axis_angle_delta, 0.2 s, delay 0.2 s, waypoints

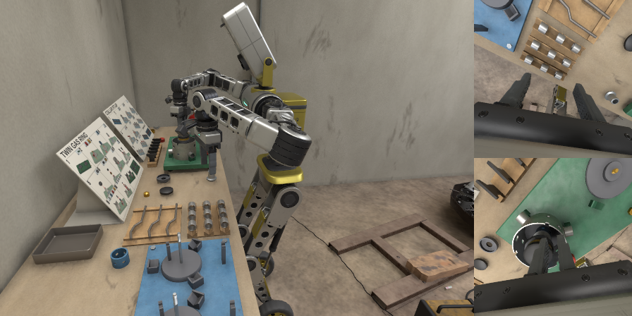R 389 -219 167, 0 0 -100, -51 -86 0, 15. L 289 310 205, 0 0 -100, 28 -96 0, 71. Base. Camera 321 1098 571, -14 -91 -40, -99 15 1

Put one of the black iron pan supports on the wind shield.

right position: 7.4 2.4 -0.7; rotation: 0.00 0.01 -1.00 26.7; gripper: 6.6
left position: 0.1 0.0 0.0; rotation: 0.39 -0.90 0.19 0.3
base: 0.0 0.0 0.0
